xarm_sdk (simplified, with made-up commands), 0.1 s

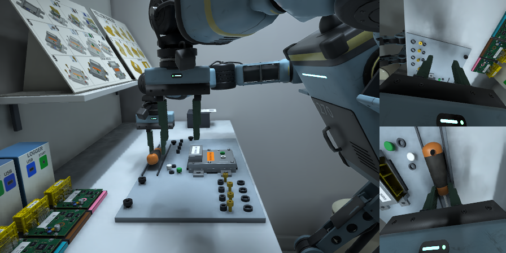R 621 -35 45, 1 0 -100, 100 1 1, 26. L 508 278 182, 0 0 -100, 100 2 0, 48. Base. Camera 451 759 308, 8 -97 -23, -100 -7 -4
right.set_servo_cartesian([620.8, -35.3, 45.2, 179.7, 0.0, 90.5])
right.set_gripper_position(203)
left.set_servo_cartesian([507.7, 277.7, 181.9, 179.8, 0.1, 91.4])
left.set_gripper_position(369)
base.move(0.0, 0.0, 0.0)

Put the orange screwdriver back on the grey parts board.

right.set_servo_cartesian([620.8, -35.3, 44.3, 179.7, 0.0, 90.5])
right.set_gripper_position(0)
left.set_servo_cartesian([507.7, 277.6, 181.9, 179.8, 0.1, 91.4])
base.move(0.0, 0.1, 0.0)
